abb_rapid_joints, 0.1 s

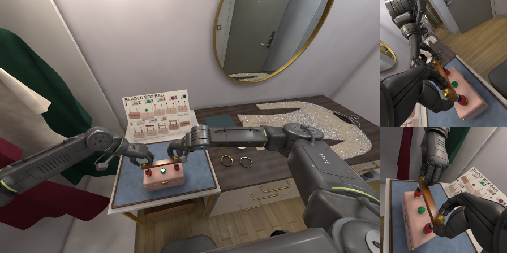R joints 69 39 -86 120 51 -58 49, 436 -4 1051, -10 11 -99, 76 65 -1, 30, tips 13 18 105, 20 61 105, 6 61 106, -8 33 55, -18 33 49. L joints 63 56 -75 113 95 -59 -38, 432 130 1052, 0 1 -100, -5 100 1, 30, tips 12 -18 104, 20 -61 106, 5 -60 105, -8 -33 54, -18 -33 49. Torso joints 866. Base. Camera 135 -14 1539, 70 -12 -71, -17 -98 0
T_ROB_R: MoveAbsJ [69.1,38.6,-86.4,120.0,50.5,-57.6,49.5], vmax, fine, tool0;
T_ROB_R: g_MoveTo 30.3;
T_ROB_R: Set_thumb [12.6,18.3,104.9];
T_ROB_R: Set_index [20.2,61.0,105.5];
T_ROB_R: Set_middle [5.8,61.3,105.7];
T_ROB_R: Set_ring [-7.9,33.4,55.3];
T_ROB_R: Set_little [-17.6,33.1,49.5];
T_ROB_L: MoveAbsJ [63.0,56.0,-74.7,113.0,95.0,-58.6,-38.5], vmax, fine, tool0;
T_ROB_L: g_MoveTo 29.9;
T_ROB_L: Set_thumb [12.3,-18.3,104.4];
T_ROB_L: Set_index [20.4,-61.2,105.7];
T_ROB_L: Set_middle [5.3,-60.3,105.0];
T_ROB_L: Set_ring [-8.3,-33.0,54.1];
T_ROB_L: Set_little [-18.1,-33.3,49.3];
Set_torso [866.1];
Set_base [0.0,0.0,0.0];

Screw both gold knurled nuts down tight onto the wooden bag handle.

T_ROB_R: MoveAbsJ [71.9,39.2,-87.8,112.4,73.0,-48.3,20.8], vmax, fine, tool0;
T_ROB_R: g_MoveTo 30.2;
T_ROB_R: Set_thumb [12.7,18.3,105.0];
T_ROB_R: Set_index [20.1,60.8,105.5];
T_ROB_R: Set_middle [5.9,62.1,105.6];
T_ROB_R: Set_ring [-8.0,33.5,55.6];
T_ROB_R: Set_little [-17.4,33.1,49.6];
T_ROB_L: MoveAbsJ [61.6,59.7,-75.6,121.6,77.1,-51.7,-13.8], vmax, fine, tool0;
T_ROB_L: g_MoveTo 30.2;
T_ROB_L: Set_thumb [12.5,-18.5,104.4];
T_ROB_L: Set_middle [5.2,-59.8,104.9];
T_ROB_L: Set_ring [-8.3,-34.0,55.1];
T_ROB_L: Set_little [-18.1,-33.3,49.8];
Set_base [0.0,0.1,0.0];
